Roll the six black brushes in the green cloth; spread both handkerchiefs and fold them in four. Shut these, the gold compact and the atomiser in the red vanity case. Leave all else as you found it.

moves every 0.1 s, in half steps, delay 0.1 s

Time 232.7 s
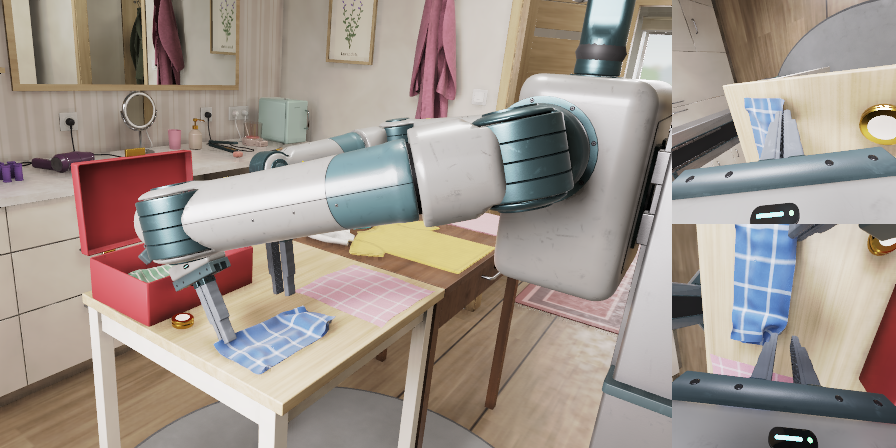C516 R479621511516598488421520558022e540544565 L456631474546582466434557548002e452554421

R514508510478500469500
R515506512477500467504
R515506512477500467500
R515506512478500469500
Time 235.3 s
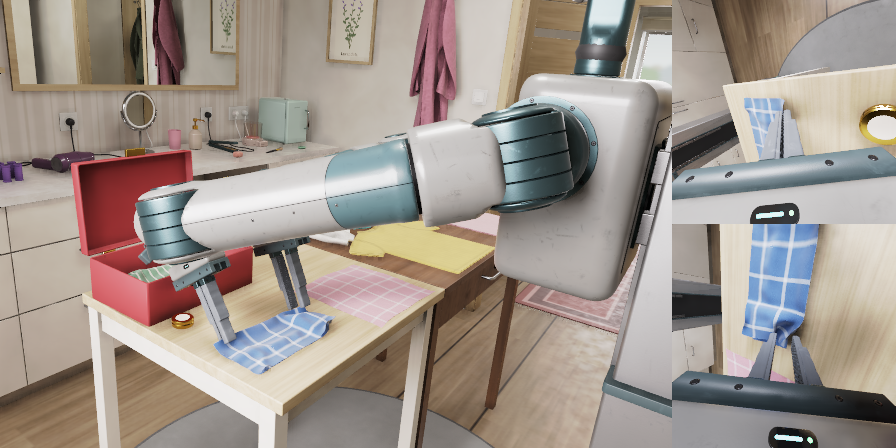C516 R487628511534591475427542554026e541552563 L456631474546582466434557548002e452555421

R504510500
hold
hold
hold
R501506502500500500496
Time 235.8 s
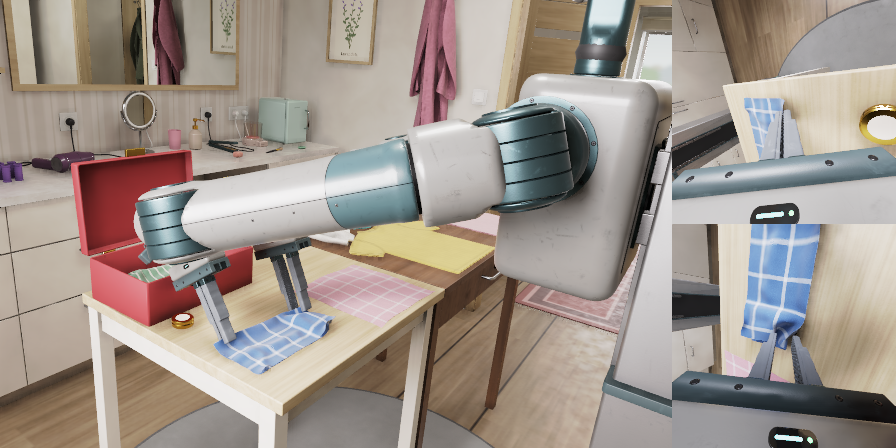C516 R488630510534591475427542554026e541553563 L456631474546582466434557548002e452554421

R499506503500500500492
R499508503
R498508504498500501494
hold
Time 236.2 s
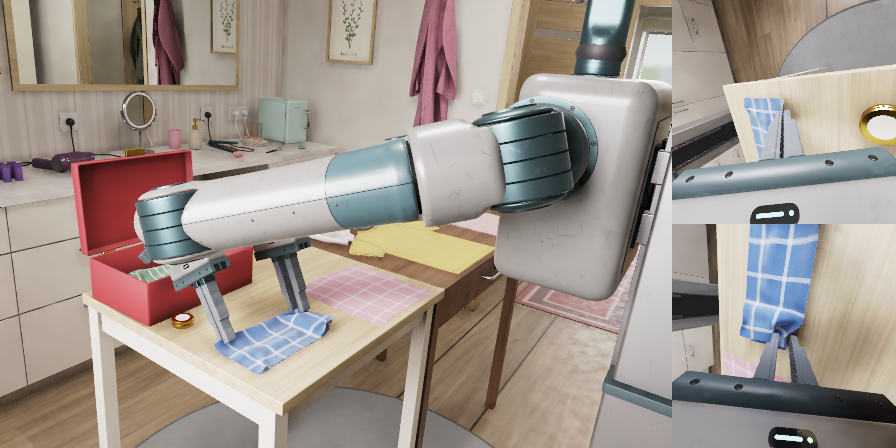C516 R488630511534591475427542554012e541554562 L456631474546582466434557548002e452554421

R499506503
R499506503500502500500
R499504503500502500494
R501504502500500500494
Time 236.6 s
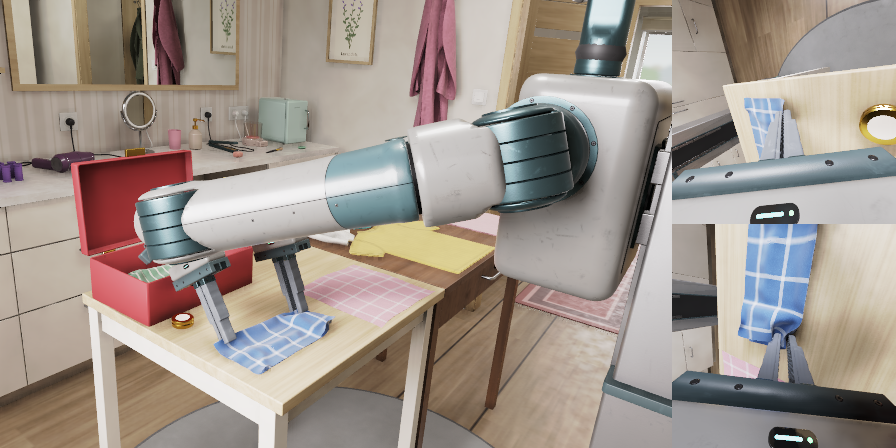C516 R487631511534591474427542554003e541554562 L456631474546582466434557548002e452554421

R501502502500500500495
hold
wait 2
R498500504
R495496508499500498500 L499498503501500502500
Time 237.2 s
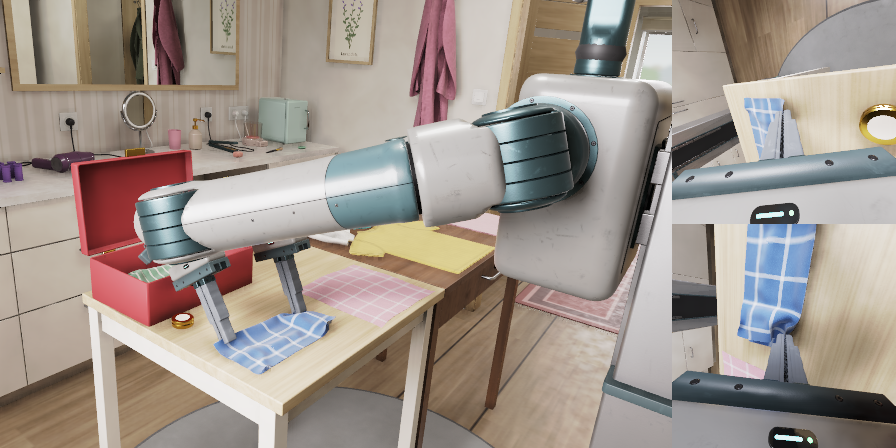C516 R487631511534591475427542554002e541554562 L456631474546582466434557548002e452554421

R492492510497500495500 L499496503504500502500
R490488514497500495500 L501492502
R491482513497500495500 L502486499506500506500e490480473
R497474509 L505478497505500508500e488470463
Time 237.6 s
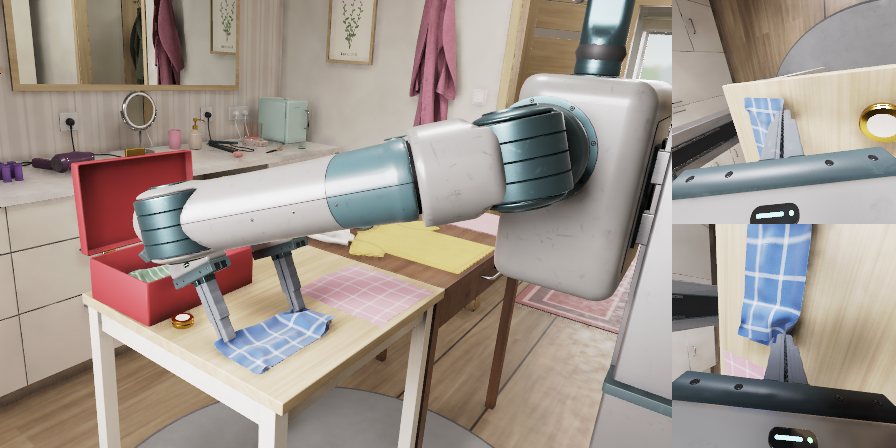C516 R486630512535590473428544554002e540554561 L456630474545583467433556549002e451554420

R504466502501498502500 L510468494508500512500e486466449
R512460497503498505500 L515462490510500512500
R519456493504500507500 L517456489511500514500
R522456490505500508500 L519454488511500514500
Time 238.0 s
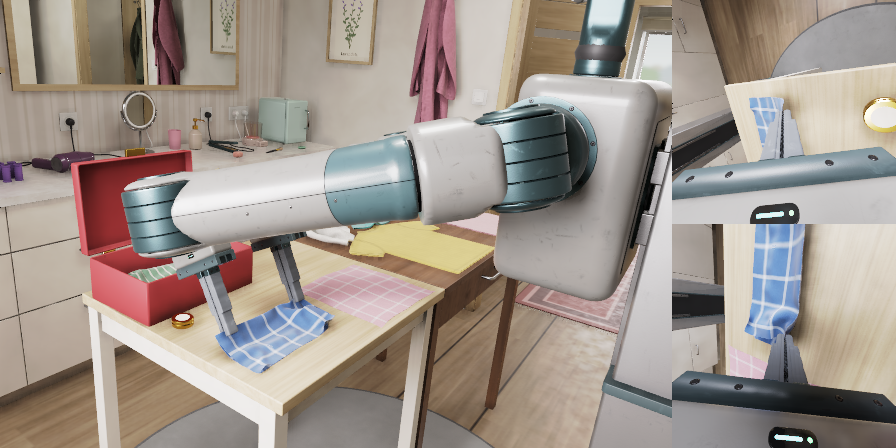C516 R486625513535590474428544553002e541551563 L457625473540587471430549552002e449549414

R523456488505500508500 L521456489511500514500
R524458485505500508500 L522460486509500513500
R527462483504500507500e504462517 L525462484508500512500
R529464482505500508500 L529466482506500510500
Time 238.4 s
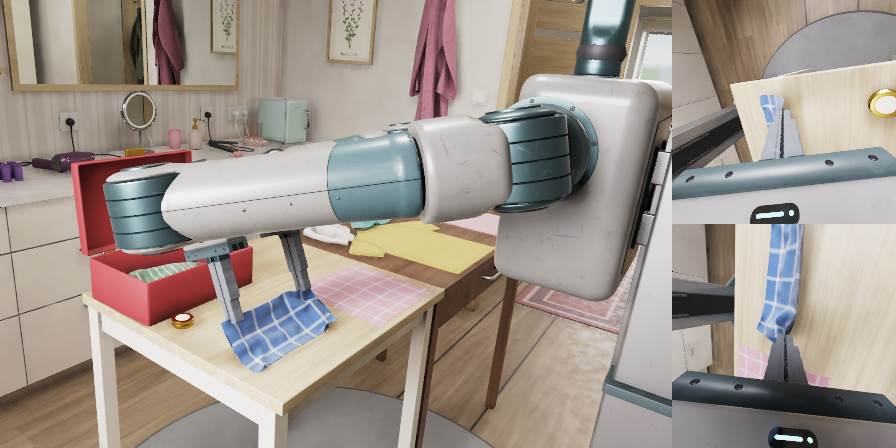C516 R490617511531592477425538555002e543546568 L460618470532592477426539555002e448545405

R533466481505500508500 L530468481507500507500
R534470478505500508500 L534470478507500507500
R535472477504500507500 L534470476507500507500
R535474477504500507500 L534472476505500508500
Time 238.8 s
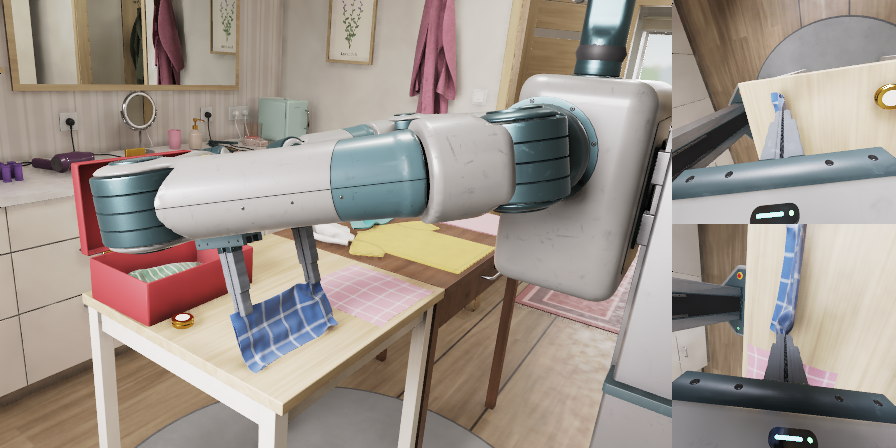C516 R495611507526595481424532556002e545541572 L465612467526595481424533556002e448542397

R535474477507500507500 L534474476505500508500
R535472477507500507500 L535474477504500507500
R535472477505500508500 L535474477504500507500
R535474477505500508500 L535474477504500507500
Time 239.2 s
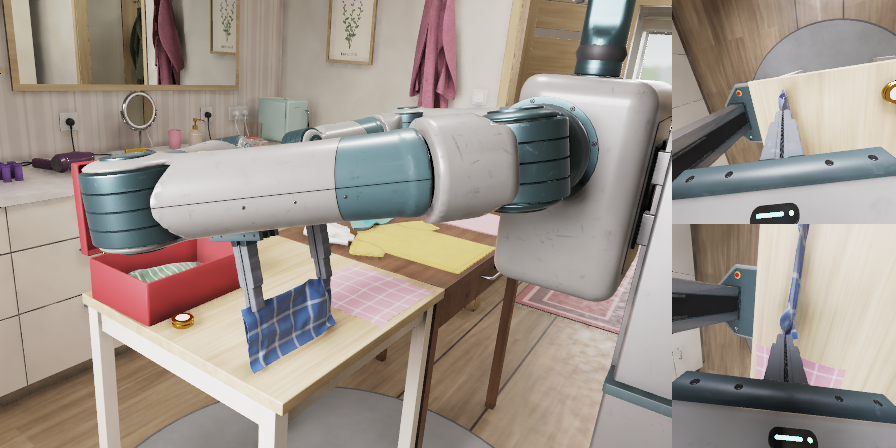C516 R500606503521596484422526557002e547537574 L471607462521596484423526558002e448539391

R530478483504500507500 L530478481504500507500
R523484488503500505500 L524484485503500505500
R515492493 L513492491
hold
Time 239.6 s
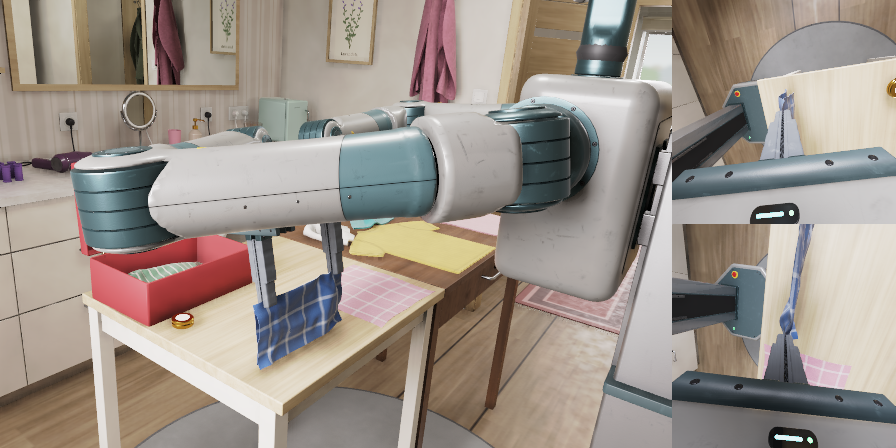C516 R506602499517598487421521558002e547533575 L476603459517598487422521558002e448538387

L501500502500500500500
R499502503
hold
hold
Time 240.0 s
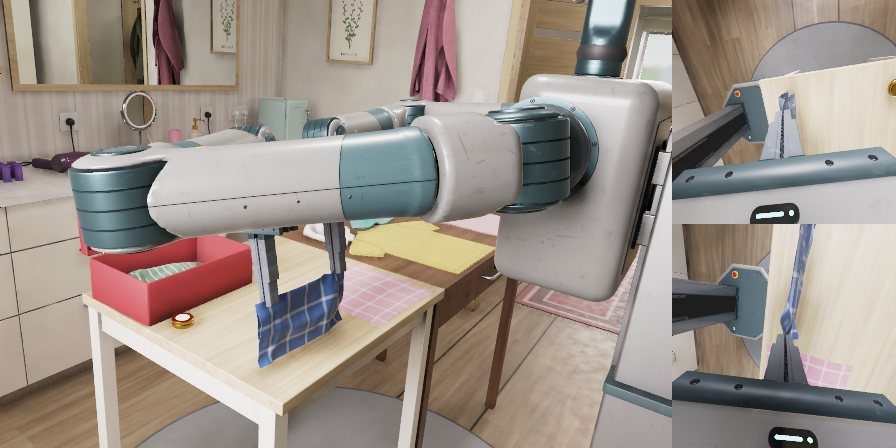C516 R506601498517598488421521558002e547533576 L477602458517598488421521558002e448537386

hold
hold
hold
hold
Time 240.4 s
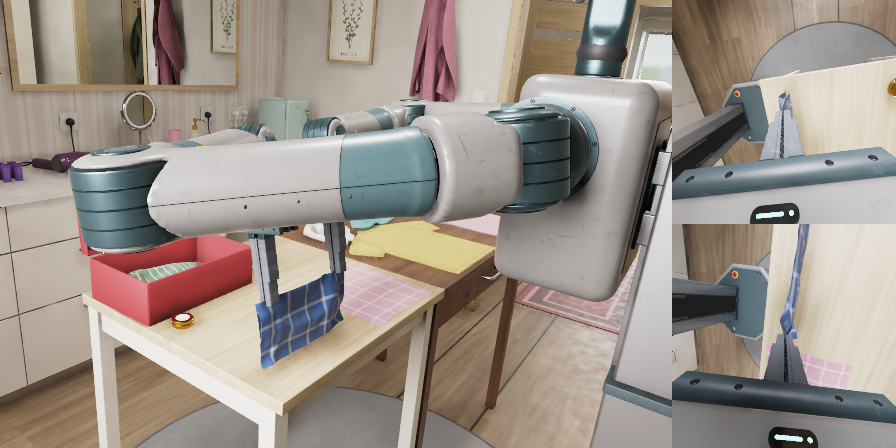C516 R506601498517598488421521558002e547533575 L477602458517598488421521558002e448537386

hold
hold
hold
hold
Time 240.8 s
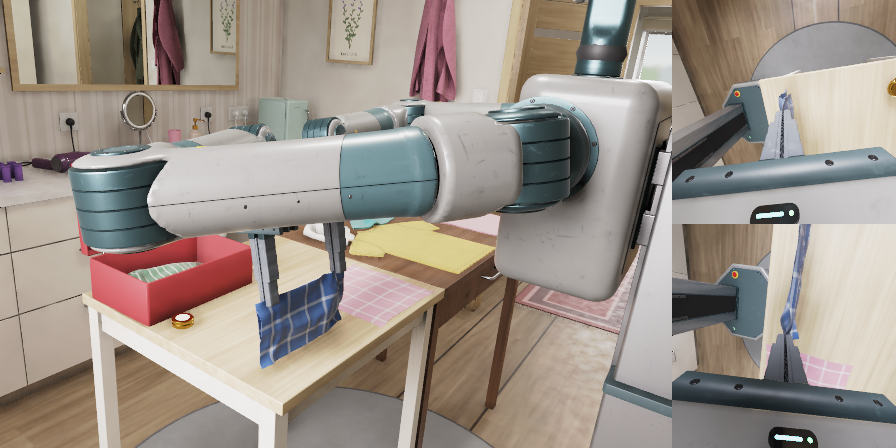C516 R506601498517598488421521558002e547533575 L477602458517598488421521558002e448537386

hold
hold
hold
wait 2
R509502496499500498500 L509504496499500498500
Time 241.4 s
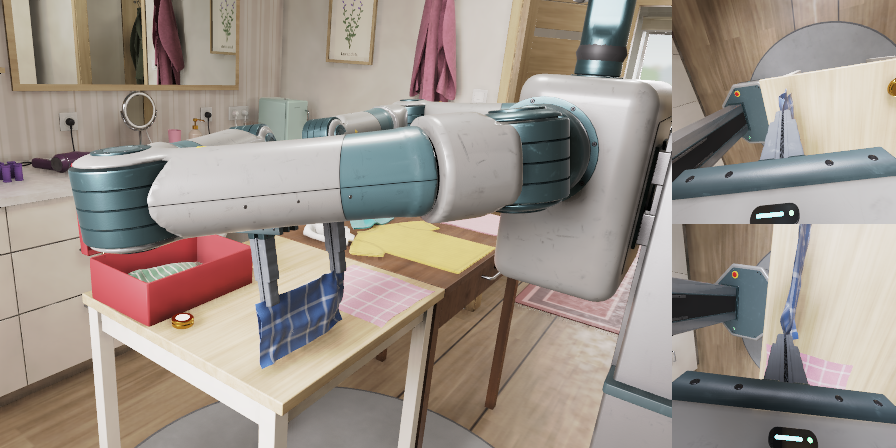C516 R506601498517598488421521558002e547533575 L477602458517598488421521558002e448537386

R522502486497500495500 L520504487497500495500
R539504475494500490500 L539502475494500490500e504494481
R549504466491500487500 L549502466490500488500e504494476
R558504460489500483500 L558502460489500486500
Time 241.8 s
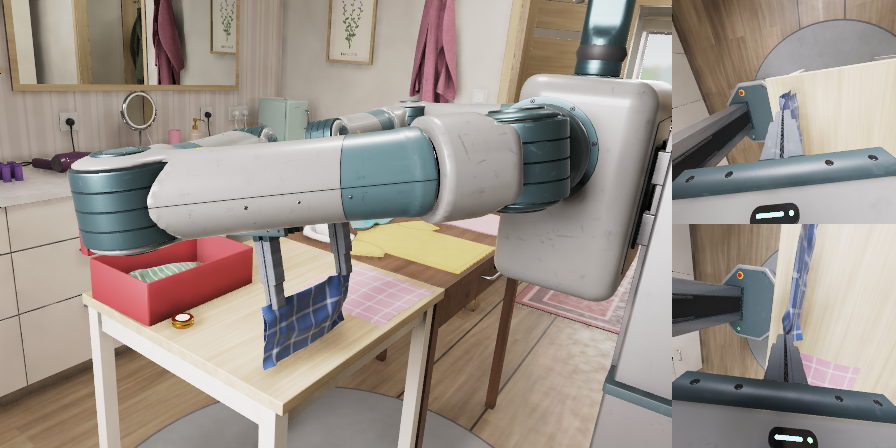C516 R510601495520597486422525557002e547534575 L481602455520597486422524558002e448537385

R561504458488500484500 L561502458488500484500
R561504458488500484500 L560504457488500484500
R561504458488500484500 L560504457488500484500
R561504458488500484500 L561504458486500483500
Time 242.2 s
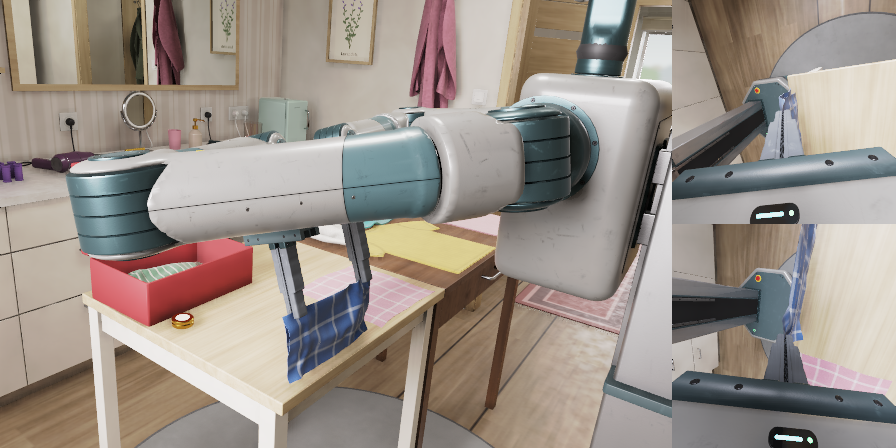C516 R520601488528594479424535555002e548537575 L490602448528594480425534556002e449538383

R559506459489500483500 L561506458486500483500
R551520465489500483500 L551518465489500483500
R540534474491500487500 L540534474491500487500
R524548485492500491500 L524548485
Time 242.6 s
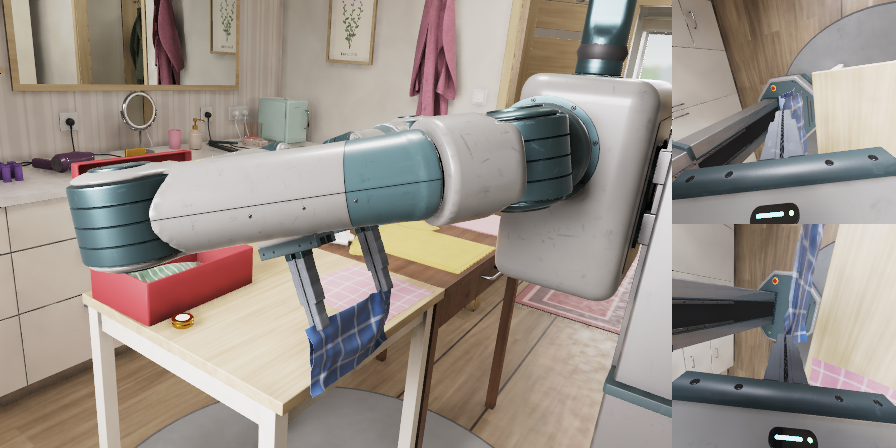C516 R530603481536589474428545553002e548543574 L500603441536589473428545553002e450540381

R511556495494500494500 L511556495496500493500
R501560502 L503558501
R499560506498502497500 L498558504496500498500
R488554510498502497500 L488554510496500498500
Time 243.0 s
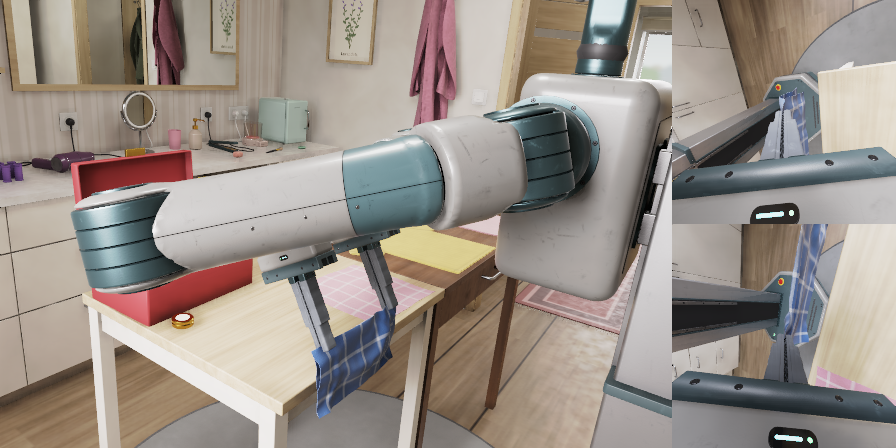C516 R532611480539587471430549552002e549550573 L502612439540587471430549552002e451546380

R480548517498500497500 L480548517498500497500e500508504
R472540523498500497500 L471538526498500497500e498506508
R467534526498500497500 L465532527498500497500e498502511
R463528528498500497500 L462526529498500497500
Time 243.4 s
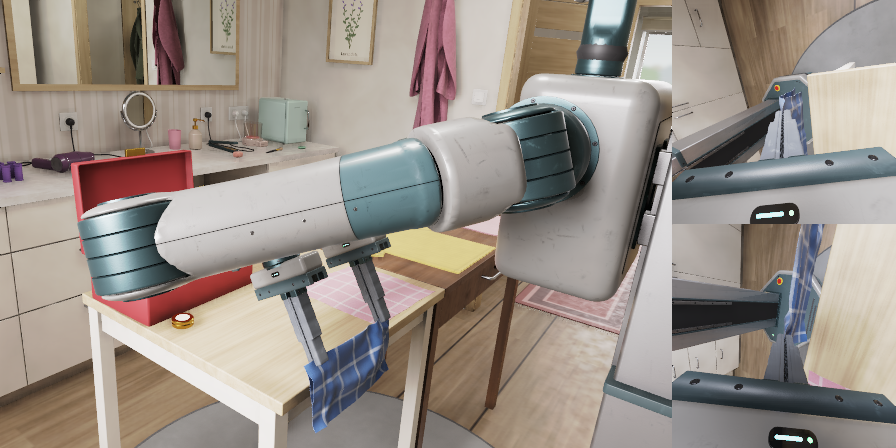C516 R529619482541586470431551551002e550555573 L499619442541586470431551551002e451549383

R462526529496500498500 L462526529496500498500
R462526529496500498500 L462524529496500498500
R462524529495500496500 L463524531496500498500
R460524530 L461524532498500497500
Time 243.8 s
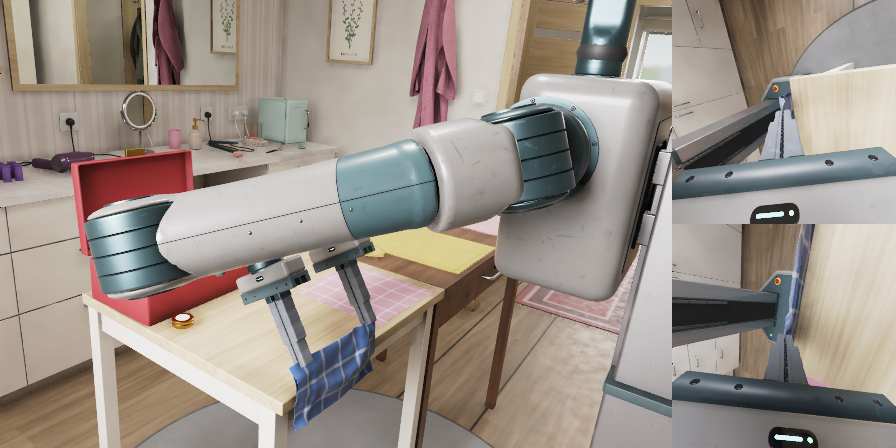C516 R522623486543584468432554550002e551557572 L493623446543584468432554550002e451551387

R461522532498500497500 L460522530498500497500
R458520531498500497500 L458520531
R457518533 L457518533499500498500
R453516535 L454514536
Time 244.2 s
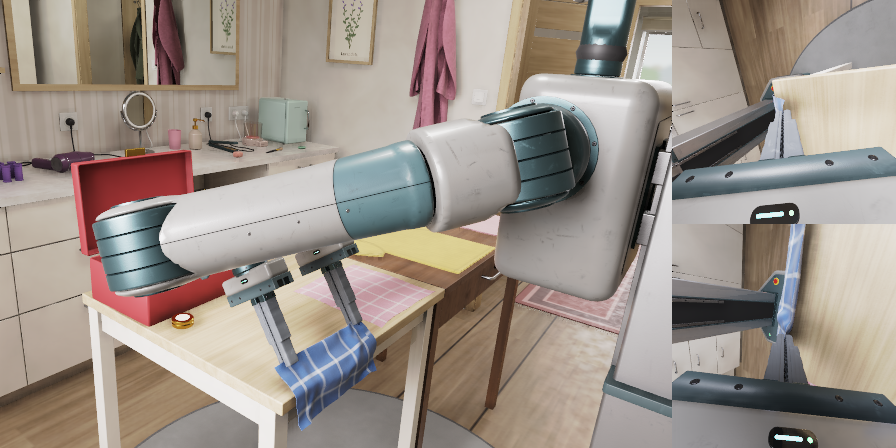C516 R516626491545583466433556549002e550558570 L486627451545583467433556549002e450553392

R453514537 L453512537
R453512537500500500500 L453510537
R453510537 L453510537498500501500
R453510535 L453510537
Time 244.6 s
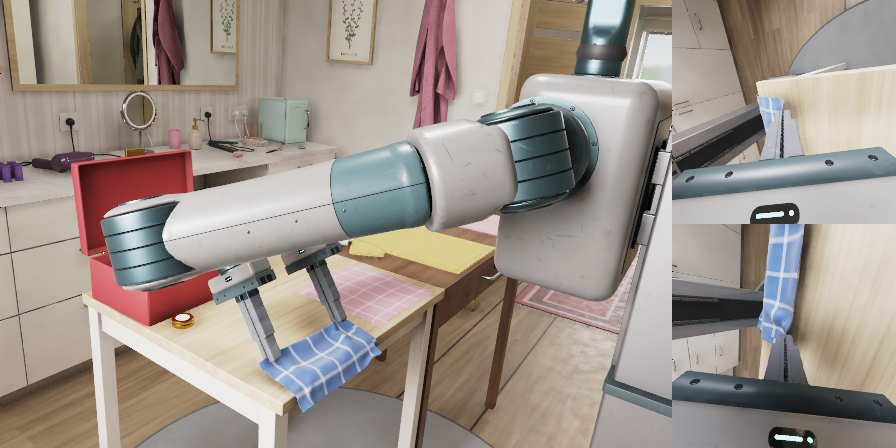C516 R508628497546582466434557549002e548558568 L478628457546583467434556549002e450553398

R452510536500500500500 L453510537
R453510537 L452508536499500498500
R454508536499500498500 L453508535e498494537
R456508535 L455508534e498492534
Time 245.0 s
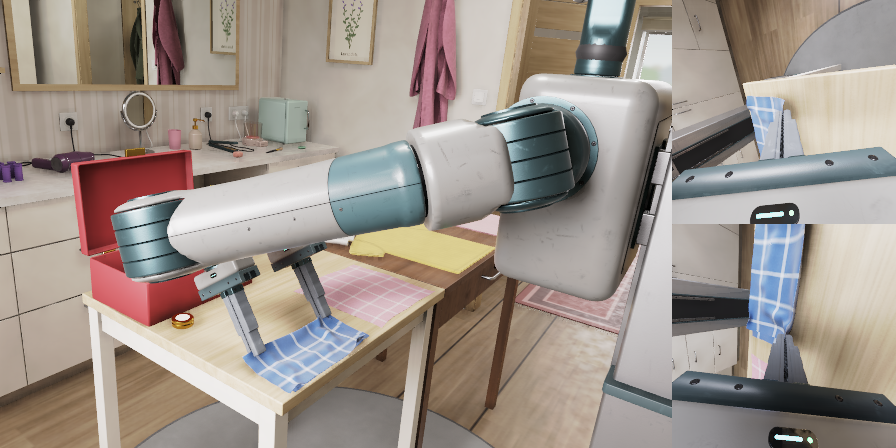C516 R500629503546582466434557549002e545558565 L471629463546582466434557549002e450554405

R458508531 L458508531e498488530
R462508529 L460508530e500494529
R462508529 L462506529
R462506529 L462504529
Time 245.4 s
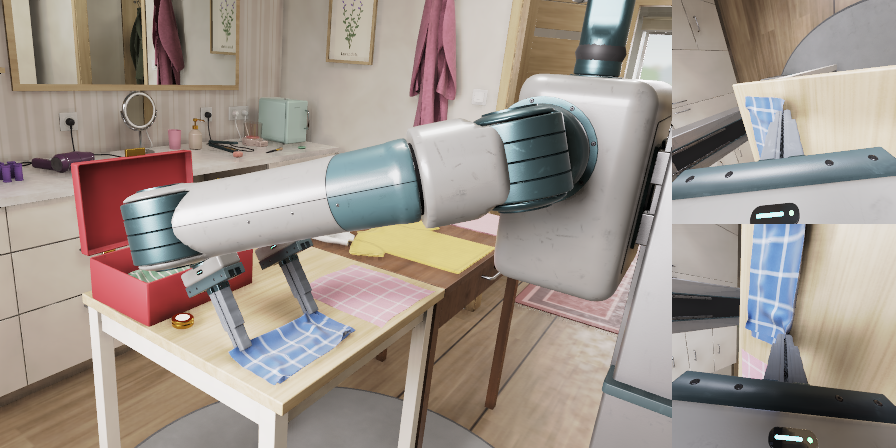C516 R493630508547581466435558549002e541557560 L464630468547582466434558549002e450553412

R463506528 L463504528
R469506525 L469504525
R477504520 L475504521
R487504513 L485504514
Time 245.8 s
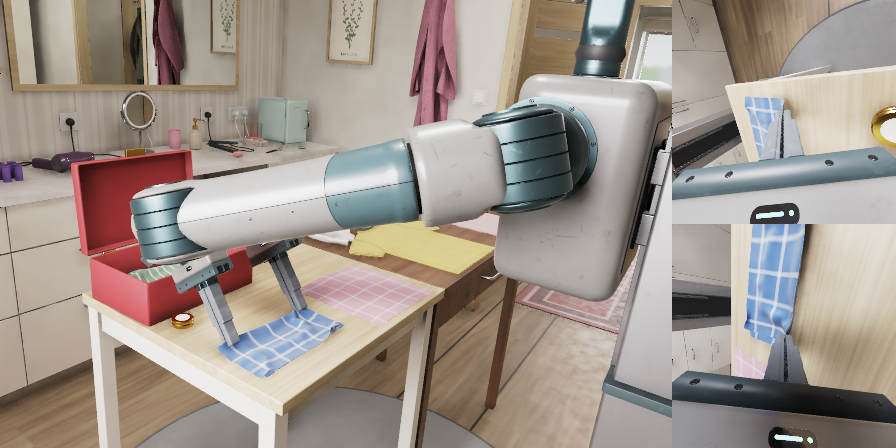C516 R487630512547582466435558549002e537556555 L458631472547582466434558549002e451554418

R494502506
hold
hold
hold
R504498500500500500514 L506498498500500500514
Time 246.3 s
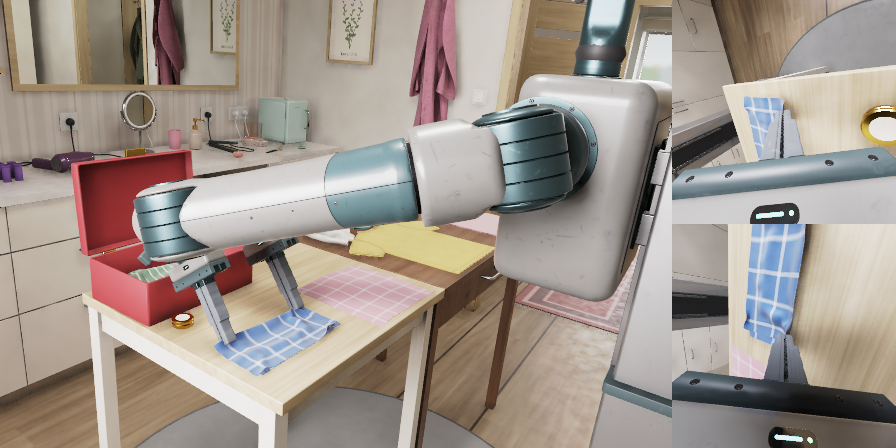C516 R486630513546582466434558549002e536556554 L456631473546582466434557549002e451554420

R509496496 L509494496
R509496496 L508496495
L505498497
R502500499
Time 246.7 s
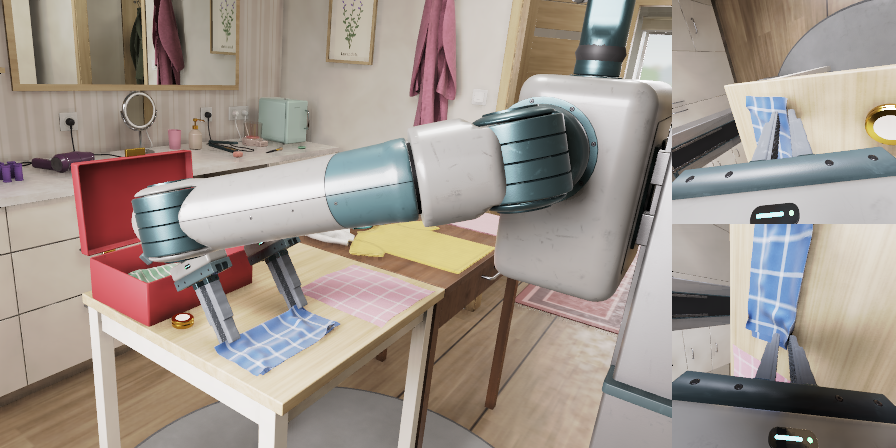C516 R487630513546582466434557549016e537556555 L457630473546582466434557549016e451553419

hold
hold
R496498505501500502500 L496498505499500503500
R491496508503500505500 L490496511502500506500
R483490514505500508500 L482490516504500507500
